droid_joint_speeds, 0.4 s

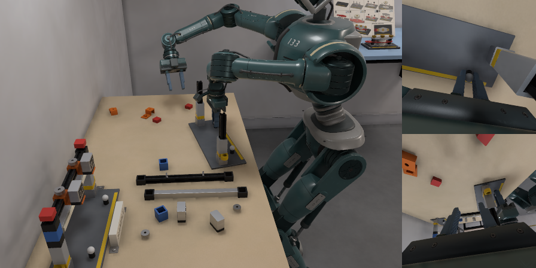R joints 98 54 -117 74 -37 73 82, 497 -268 140, -13 64 -76, -98 -21 0, 44. L joints 92 -15 -116 82 -84 65 107, 342 -138 30, 0 1 -100, 21 -98 -1, 17. Torso joints 351. Base. Camera 477 1141 734, -5 -86 -51, -100 6 -1

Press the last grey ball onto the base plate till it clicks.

[0.00, 0.00, 0.00, 0.00, 0.00, 0.00, 0.00, 0.60, 0.00, 0.00, 0.00, 0.00, 0.00, 0.00, 0.00, 0.70, 0.000, 0.000, 0.000, 0.000]
